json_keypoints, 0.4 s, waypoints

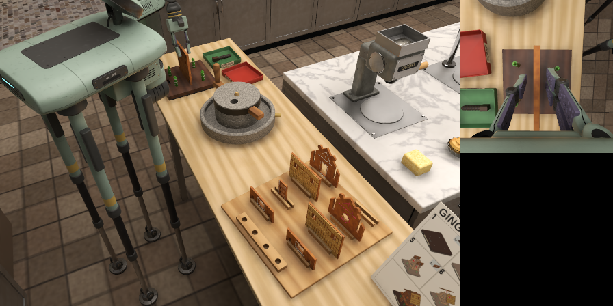R 526 144 175, -13 -32 -94, -92 38 0, 36. Base. Camera -468 -1137 1045, 51 52 -69, 68 -73 -5
{"arm": {"points": [542.3, 181.5, 287.7, 552.3, 133.0, 174.9, 500.7, 154.4, 175.0]}, "base": [0.0, 0.0, 0.000]}

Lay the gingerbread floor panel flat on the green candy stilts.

{"arm": {"points": [541.1, 179.1, 279.7, 551.1, 130.4, 166.9, 499.5, 151.8, 166.9]}}
